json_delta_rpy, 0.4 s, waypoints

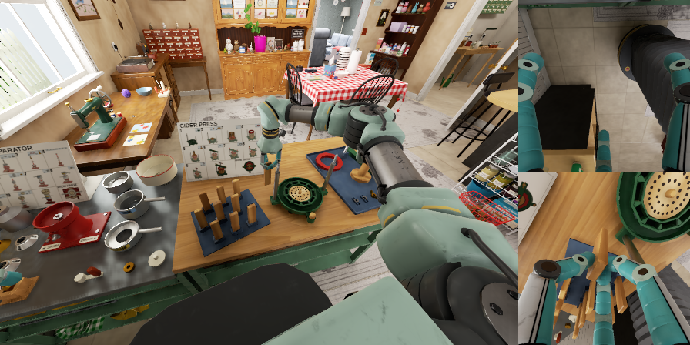R 594 -270 193, 0 0 -100, -100 1 0, 7, tips 0 -20 147, 7 3 147, -6 3 147. L 294 380 363, 0 0 -100, 35 -93 0, 142, tips 0 82 147, 71 -41 147, -71 -41 147. Base. Head -22 43. Camera 104 -29 669, 68 -27 -69, -37 -93 0

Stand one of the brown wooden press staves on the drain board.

{"right": {"position": {"x": -19.3, "y": -115.1, "z": -4.5}, "rotation": {"roll": -0.1, "pitch": -0.3, "yaw": -6.7}, "grip": 0.00, "thumb": {"thumb_x": 0.0, "thumb_y": 10.6, "thumb_z": -4.1}, "index": {"index_x": -6.5, "index_y": -6.0, "index_z": -4.5}, "middle": {"middle_x": 6.5, "middle_y": -6.2, "middle_z": -4.2}}, "left": {"position": {"x": -0.8, "y": -0.8, "z": 0.5}, "rotation": {"roll": 0.0, "pitch": -0.1, "yaw": 0.0}}, "base": {"forward": 0.0, "left": -0.1, "turn_left": 0.0}}
